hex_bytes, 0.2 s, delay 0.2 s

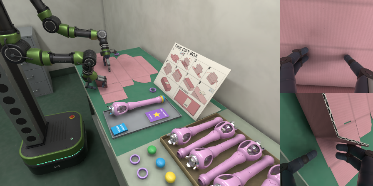R -262 610 911, 35 90 26, 92 -38 8, 42, tips 0 -30 129, 12 30 131, -12 28 131. L -256 610 1206, 0 100 1, 37 1 -93, 92, tips 0 55 146, 12 -54 147, -12 -54 147. Base. Camera 628, 0 58 81, 100 0 0

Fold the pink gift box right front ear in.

8C18097D983970C6BD9A68008177F38007F57F38007E97F380080080080080080062D800800800800800800800800800800800800
